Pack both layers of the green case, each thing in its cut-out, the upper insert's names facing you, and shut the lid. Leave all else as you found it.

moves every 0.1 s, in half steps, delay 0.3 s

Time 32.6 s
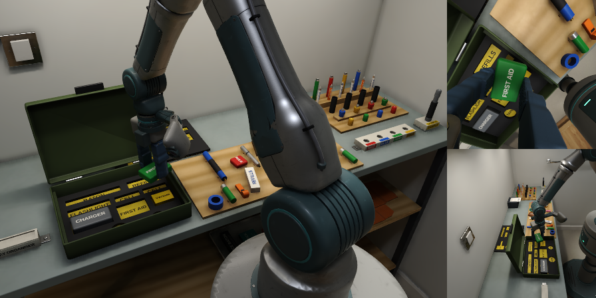C535 R460658436508599493570489430049e494521394

R486536481497512503500
R501524496
hold
hold
hold
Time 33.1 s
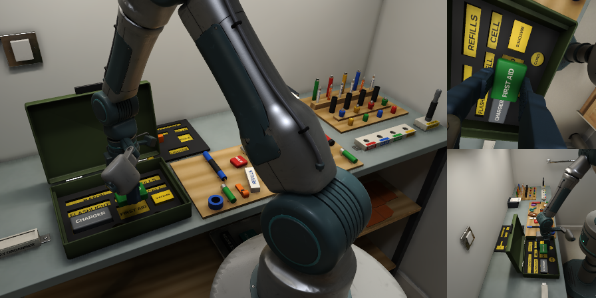C535 R447665421506599491546489412049e485523390

hold
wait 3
R504498501
hold
hold
hold
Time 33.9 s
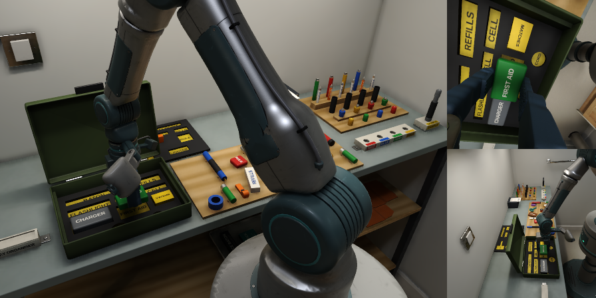C535 R447667421505599490546489412049e485524391

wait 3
R502512498502502500500
R500528498
R502534498
R502528498
R502518498
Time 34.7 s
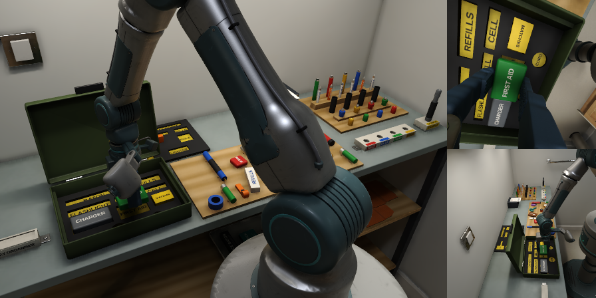C535 R447669421505599491545489411049e484525392

R502514498
R502508500
R502504498500500500503
hold
hold
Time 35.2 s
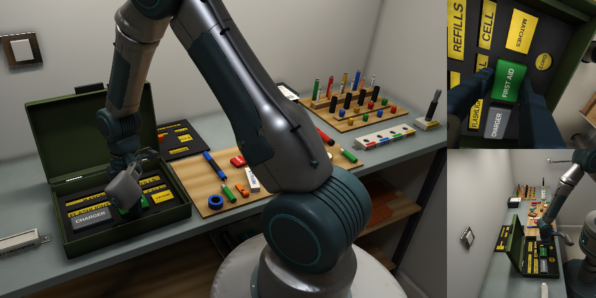C535 R447675421505599491545489411049e481529394

hold
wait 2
R502474500
R508448502500504500472
R534426511500510500500
R567424522498518500500
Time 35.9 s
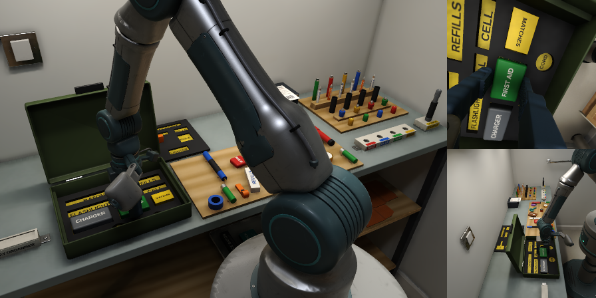C535 R447675421505599491545489411052e480529395

R596440539498526500500
R613464547498530500500
R623484549498532498500
R626494550498534498500
R628498550498536498500
